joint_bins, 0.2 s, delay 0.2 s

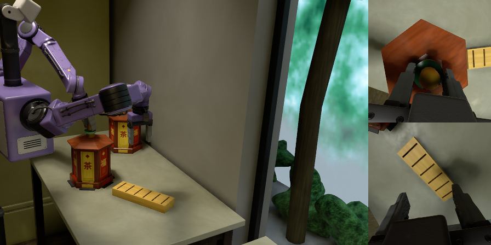R joints 137 56 45 114 -41 -92 -7, 459 -259 265, 0 1 -100, 99 -17 0, 70. L joints 149 8 58 124 -49 -59 115, 367 -7 271, 32 0 -95, 6 -100 2, 45. Torso joints 802. Base. Camera -452 -1529 885, 64 70 -32, 75 -66 5

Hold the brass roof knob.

128 128 128 128 128 128 128 189 119 129 126 115 155 116 128 123 128 128 128 128
